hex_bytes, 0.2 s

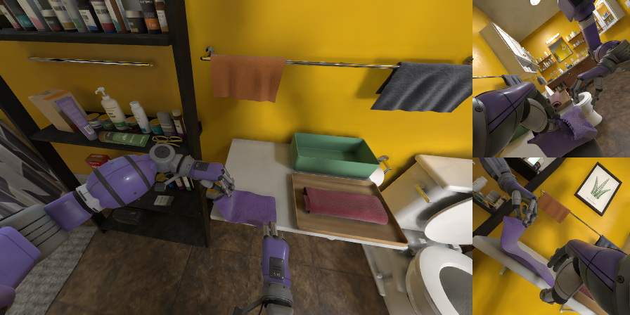R 94 508 172, 11 72 69, 11 -69 71, 45, tips 15 17 124, 24 77 125, 6 77 125, -10 40 66. L -28 437 286, 54 83 -9, -82 55 13, 0, tips 15 -37 126, 26 -51 126, 7 -52 126, -10 -43 56. Base. Head 9 45. Camera 533, 0 70 71, 100 0 0

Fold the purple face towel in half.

80080080080080080088C8008008008008008008008008008008008008006C08746B27ED80DFFF800800800800800800800800800800800800800800800800800
